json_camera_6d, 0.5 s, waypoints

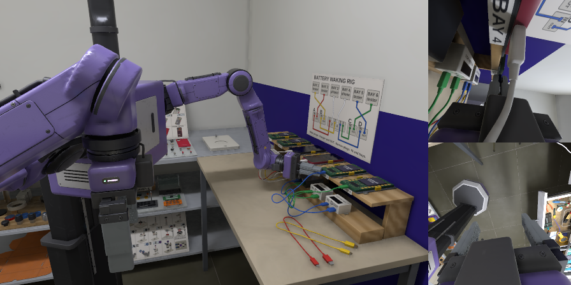R -126 132 390, 1 95 30, 21 29 -93, 94. L 380 106 1014, 84 17 -51, 0 -95 -32, 7. Base. Camera 556, -1 -95 -30
{"right": {"position": [-0.126, 0.132, 0.390], "rotation": [0.978, -0.073, 0.195, 0.208, 0.291, -0.934], "gripper": 0.094}, "left": {"position": [0.380, 0.106, 1.014], "rotation": [0.538, -0.269, 0.799, -0.003, -0.948, -0.318], "gripper": 0.007}, "base": [0.000, 0.000, 0.000]}

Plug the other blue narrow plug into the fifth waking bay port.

{"right": {"position": [-0.126, 0.132, 0.390], "rotation": [0.978, -0.073, 0.195, 0.208, 0.292, -0.934], "gripper": 0.094}, "left": {"position": [0.380, 0.106, 1.013], "rotation": [0.544, -0.268, 0.795, -0.003, -0.948, -0.318], "gripper": 0.022}, "base": [0.000, 0.000, 0.000]}
